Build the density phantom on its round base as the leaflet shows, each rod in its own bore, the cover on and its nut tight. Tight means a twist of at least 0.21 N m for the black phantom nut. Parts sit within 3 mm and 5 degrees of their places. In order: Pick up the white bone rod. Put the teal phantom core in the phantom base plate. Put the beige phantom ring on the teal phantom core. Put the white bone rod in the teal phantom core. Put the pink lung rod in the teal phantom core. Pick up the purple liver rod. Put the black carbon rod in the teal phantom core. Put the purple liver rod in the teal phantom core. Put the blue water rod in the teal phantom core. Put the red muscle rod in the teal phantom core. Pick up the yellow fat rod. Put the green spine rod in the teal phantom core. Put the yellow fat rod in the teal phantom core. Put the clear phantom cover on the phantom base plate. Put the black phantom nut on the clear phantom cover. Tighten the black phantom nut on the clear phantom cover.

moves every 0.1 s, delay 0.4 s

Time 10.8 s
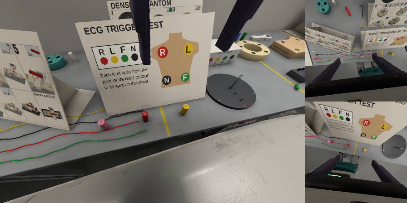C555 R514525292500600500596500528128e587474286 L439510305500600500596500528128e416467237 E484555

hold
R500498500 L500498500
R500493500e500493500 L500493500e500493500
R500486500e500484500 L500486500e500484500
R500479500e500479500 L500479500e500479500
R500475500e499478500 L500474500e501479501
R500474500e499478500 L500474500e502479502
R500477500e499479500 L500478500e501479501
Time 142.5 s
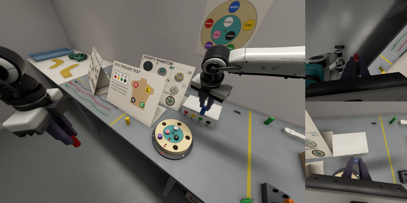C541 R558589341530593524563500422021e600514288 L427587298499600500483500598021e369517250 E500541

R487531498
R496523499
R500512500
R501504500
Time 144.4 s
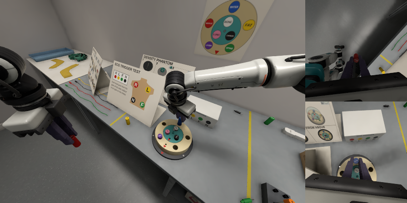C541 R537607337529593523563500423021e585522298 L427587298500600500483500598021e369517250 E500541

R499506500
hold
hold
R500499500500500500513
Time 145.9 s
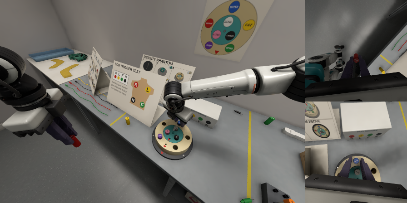C541 R537614337529593523563500423034e584526299 L427587298500600500483500598021e369517250 E500541

R525477474496504507500 L546501520500518499500e534483539
R531488467494505508500 L547501519501518499500e536486536
R534495464494506508500 L546501520501518499500e538490534
R534498464494507509500 L546501520501518499500
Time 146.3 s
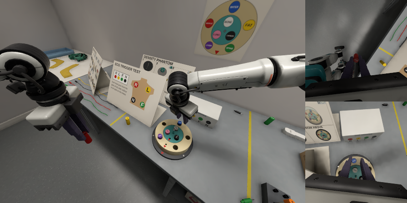C541 R540602333526594521562501421034e591519294 L441587304499600499502501600021e379510264 E500541

R533499463493507509500 L546501520501518499500
R533498464493506508500 L546501520500518499500
R532498466494505508500 L546501520500519499500
R529499469494505507500 L545502520501519500500e543503521
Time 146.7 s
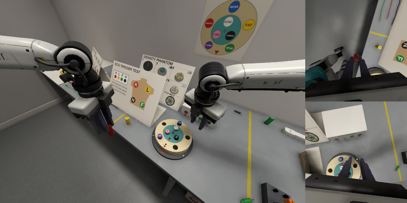C541 R554598319515598512555502416034e612520281 L461588313499600500529501596021e396505280 E500541

R522499476495504505500 L545502520501518500500e544504518
R515499484497503504500 L546501520501518499500
R507500492498502502500 L545501520501518499500
R502500497 L545501520501518499500
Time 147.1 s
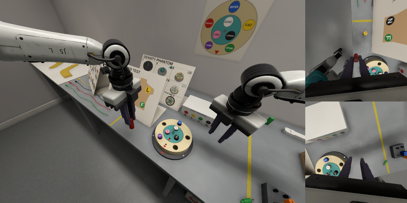C541 R568597304503600503547501412034e628526261 L481589322499600499555501584021e414507291 E500541

L545502521501518499500
L542505519501517500500
L530517514501512500500
L517529509501507500500
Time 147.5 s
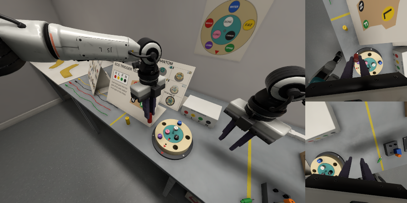C541 R572597300500600500545501411034e632529254 L501589330500600499575501566021e434512298 E500541

L506530505
L501523502
L500512500
L500504500
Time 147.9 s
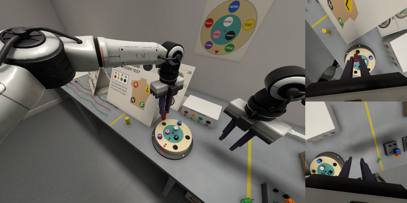C541 R572597300500600500545500411034e632528254 L515596336499600499586501550021e450520300 E500541

hold
hold
hold
hold
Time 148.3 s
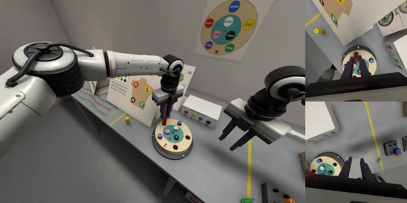C541 R572597300500600500545500411034e632528254 L515602337500600500587500550021e450523301 E500541

hold
L499503501
L499507502500500499500
L500508502
L500508501
L500509500e502501500
L500512499
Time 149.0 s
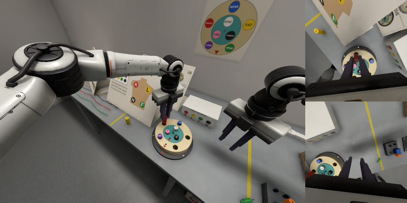C541 R572597300500600500545500411034e632528254 L515603337500600500587500550021e450524301 E500541

L500515500
L500518500
L500516500
L500511500
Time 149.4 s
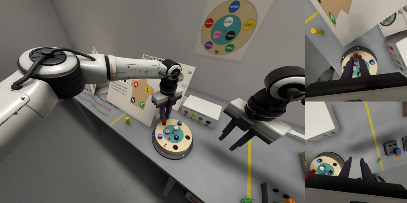C541 R572597300500600500545500411034e632528254 L515607337501600500587500550021e450525301 E500541

L500506500
hold
hold
hold
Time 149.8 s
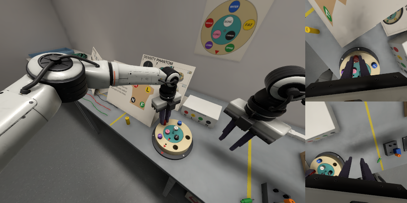C541 R572597300500600500545500411034e632528254 L515614337501600500587500550021e451529302 E500541

L500500500500500500513
hold
hold
hold
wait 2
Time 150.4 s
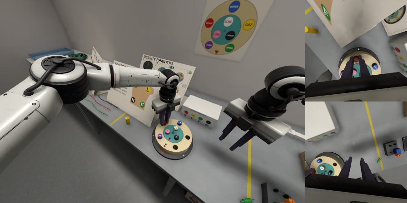C541 R572597300500600500545500411034e632528254 L515615337500600500587500550029e451529302 E500541

R513501506500500499509 L500487500
R527501513501500497500 L499475500500501500509
R539501518502500496500 L493470498500505500500
R546501521502500495500e505503487 L485471496500509500500
R550501523503500495500e504502487 L477478494500512500500
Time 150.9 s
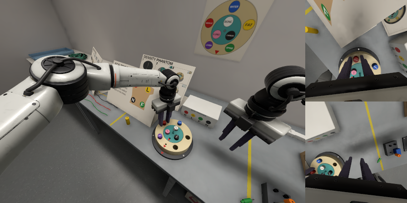C541 R574597301501600500545500411034e632529253 L515613337500600500587500550034e451528301 E500541

R550501524503500495500 L470488492500515501500
R550501524503500495500 L464495492500517501500
R550501524503500494500 L462498493499518500500
R550501523503500494500 L461500496499518500500
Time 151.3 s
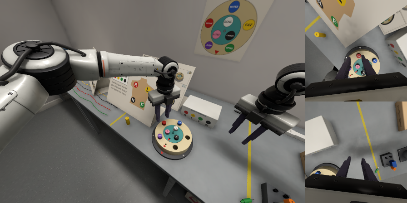C541 R593598310506600503545500411043e634531248 L509602336501600501592499539043e443521301 E500541

R550501524503500494500 L462500500499517501500e468498494
R551501524503500494500 L460500507499512501500e471498493
R551501524503500494500 L458500514499508501500
R550501525503499494500 L457501521
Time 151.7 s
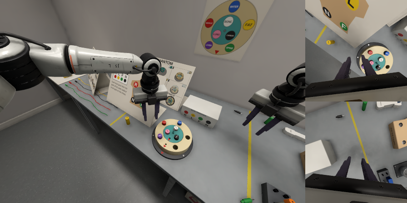C541 R614598320513599507545500411043e635532246 L493600333501600501599499513043e426519299 E500541

R549500525503499494500 L459502526500501500500
R550501524503500494500 L464510524
R550500524503500494500e493494517 L472518520
R550500525503500495500e491494520 L484521512
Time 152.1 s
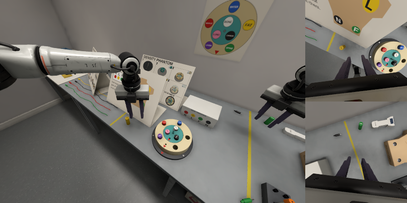C541 R636599330521597510545500411043e634532249 L475600338500600500600500500043e414520296 E500541

R549501525504500495500 L494518505
R544509523504500495500 L499510501
R537515519503500495500 L500504500
R522518513502499496500
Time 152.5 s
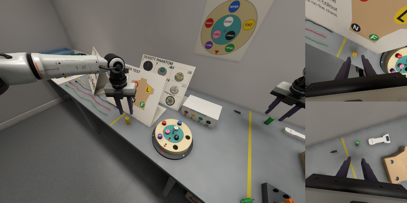C541 R658599340528595513545499411043e631530257 L463606346500600500600500499043e409525295 E500541

R508518507
R501512503501500499500
hold
hold
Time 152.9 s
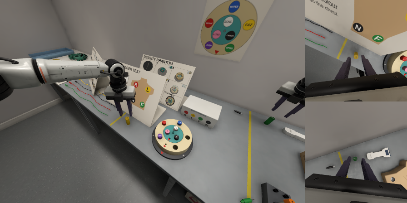C541 R674605347533593516545499411043e626534266 L462609347500600500600500500043e409526296 E500541

hold
hold
R499510500 L500509499
R498519500 L500519499
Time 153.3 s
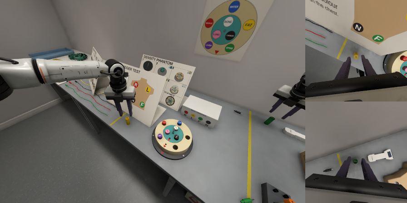C541 R674608348534593517545500411043e626535267 L462609347500600500600500500043e409526296 E500541

R498522500 L500522499
R499518500 L500518500
R500510500 L500511500
hold
hold
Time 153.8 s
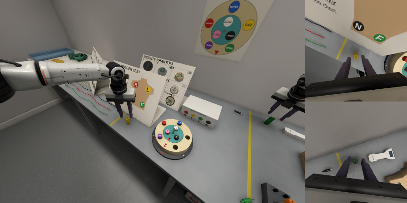C541 R673613348534593517545500411043e626537267 L462614346500600500600500500043e410529296 E500541

hold
hold
R500501500500500500466 L500500500500500500466
hold
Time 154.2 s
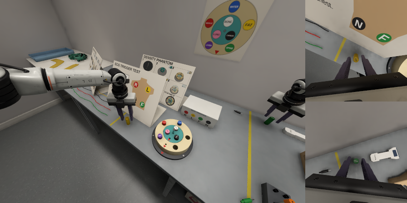C541 R673617348534593517545500411043e626538268 L462618346500600500600500500043e410531297 E500541

R500500500
hold
hold
hold
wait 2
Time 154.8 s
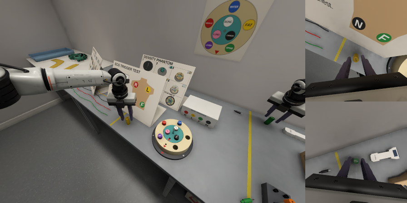C541 R673617348534593517545500411021e626538268 L462618346500600500600500500021e410531297 E500541

R500486500 L500485500
R500471500 L500469500e499482497
R500457500 L500455500e498477495
R498451499 L498450498e497475493
R488452497 L491451489
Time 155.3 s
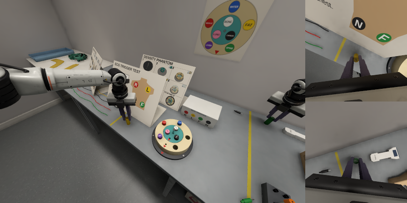C541 R673615348534593517545500411021e626537267 L462616346500600500600500500021e409530296 E500541

R476460493500499500500 L483459477
R463474489 L475474466
R453489486499499500500 L469488459
R448498485499498500500 L467496455
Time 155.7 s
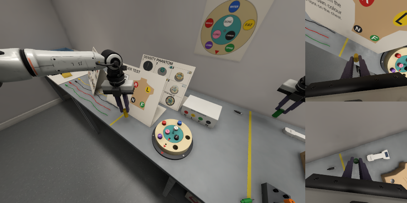C541 R671596347533593517545500411021e627530264 L461596344500600500600500500021e406519293 E500541

R447500485499498501500e505498487 L466498455
R448501485500498501500 L466498454499501501500
R448501485 L466498454e466506460
R447501485499498501500 L467498456e469508458
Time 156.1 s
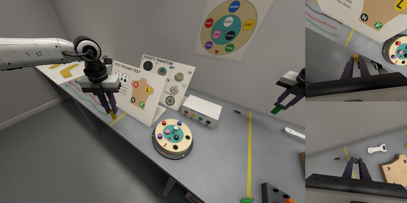C541 R652588342534592518547500412021e632529255 L449588328500600501600500500021e390516280 E500541

R446501485 L470499459
R446502486499498501500 L476500468498501500500
R447502485499498501500 L484499479
R447502485499498501500 L492500489
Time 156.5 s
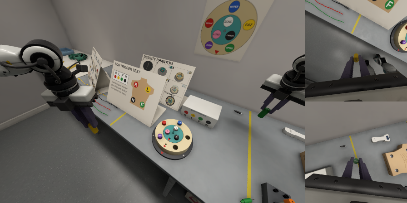C541 R630588335534592519550500413021e633528252 L434587308500600501600500499021e374519262 E500541

R447501486e491489517
R447501485499498501500e488487520
R447501485
R447501485500498501500
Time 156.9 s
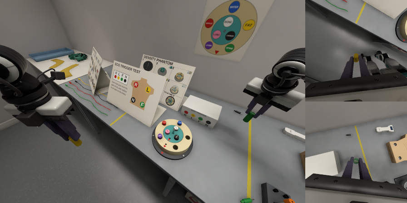C541 R607588329533592520552500415021e631526256 L427587298500600500600500498021e368524252 E500541

R447501485499498501500
R447501485499498501500
R447500486e470485531
R448500486500498501500e466485530
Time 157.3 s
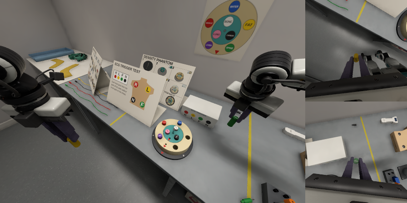C541 R584588322532592521554500416021e624521266 L427587298500600500600500498021e368524252 E500541

R448500485e463488530
R448501485500498501500e459490529
R447501485499498501500e455490527
R447500485499498501500
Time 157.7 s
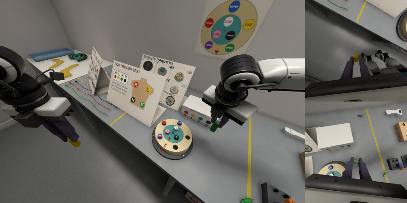C541 R561588316532592521556500417021e611515279 L427587298500600500600500498021e368524252 E500541

R450503486500498501500
R460516489500498501500
R473529492
R487530497
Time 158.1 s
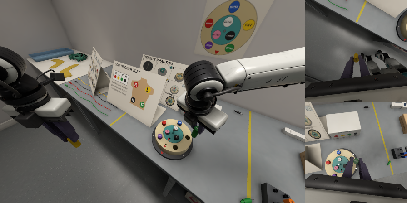C541 R539589309531593522558499419021e591511291 L427587298500600500600500498021e368524252 E500541

R496524499
R500513500
hold
hold
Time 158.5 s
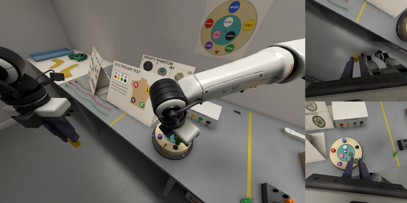C541 R526598305530593522560499420021e577515298 L427587298500600500600500498021e368524252 E500541

hold
hold
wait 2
R500503499
R501507499
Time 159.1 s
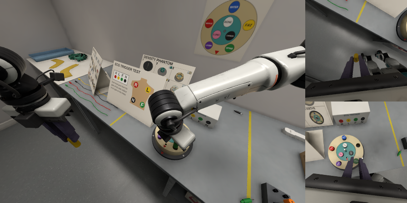C541 R526602305530593522560500420021e577517299 L427587298500600500600500498021e368524252 E500541

R501508499
R500508500
R500510500
R500512500
R500515500
R500517500
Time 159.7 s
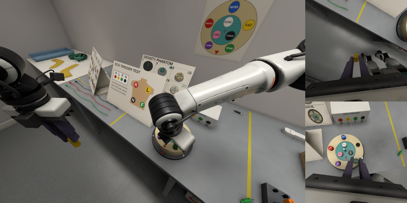C541 R526604305530593522560500420021e577519299 L427587298500600500600500498021e368524252 E500541

R500515500
R500511500
R500506500e497500500
hold
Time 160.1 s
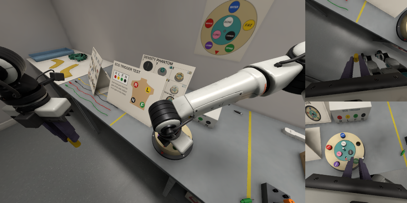C541 R526610305530593522560500420021e576523300 L427587298500600500600500498021e368524252 E500541

hold
hold
R500500500500500500513
hold
